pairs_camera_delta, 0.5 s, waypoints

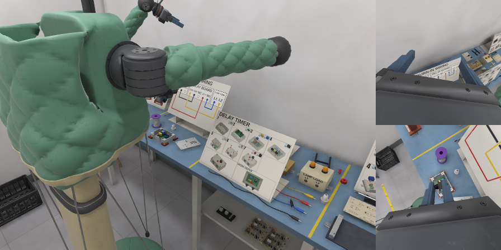R -139 -145 1416, -29 47 84, 86 -26 44, 18. L -50 -586 1423, 83 31 46, 23 55 -80, 110. Base. Camera 840, -1 -87 -49

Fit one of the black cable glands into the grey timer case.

R: position x=-65 y=+167 z=+100 rotation rx=+0.1 ry=-14.6 rz=-7.8 grip=-18 | L: position x=+0 y=+0 z=+0 rotation rx=+0.1 ry=+0.0 rz=+0.0 | base forward=+0 left=+0 turn_left=+0.0
